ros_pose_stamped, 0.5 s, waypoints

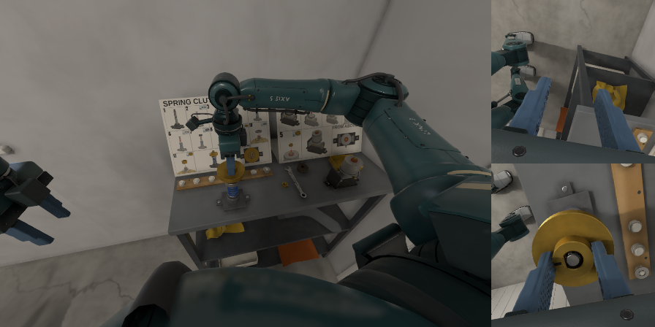R 443 -125 175, 0 1 -100, 97 -24 0, 38. L 395 260 195, -1 0 -100, 98 -19 -1, 46. Base. Camera 106 -32 503, 68 -28 -68, -39 -92 0
right_pose: {position: {x: 0.4432, y: -0.1250, z: 0.1750}, orientation: {x: -0.787, y: -0.617, z: -0.005, w: 0.002}}
right_gripper: {position: 0.0381}
left_pose: {position: {x: 0.3950, y: 0.2600, z: 0.1952}, orientation: {x: -0.771, y: -0.637, z: 0.002, w: 0.003}}
left_gripper: {position: 0.0456}
base: {forward: 0.0000, left: 0.0000, turn_left: 0.000}

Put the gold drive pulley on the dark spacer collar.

right_pose: {position: {x: 0.4432, y: -0.1250, z: 0.1553}, orientation: {x: -0.787, y: -0.617, z: -0.005, w: 0.002}}
right_gripper: {position: 0.0531}
left_pose: {position: {x: 0.3951, y: 0.2601, z: 0.1955}, orientation: {x: -0.771, y: -0.637, z: 0.002, w: 0.003}}
base: {forward: 0.0001, left: -0.0001, turn_left: 0.000}
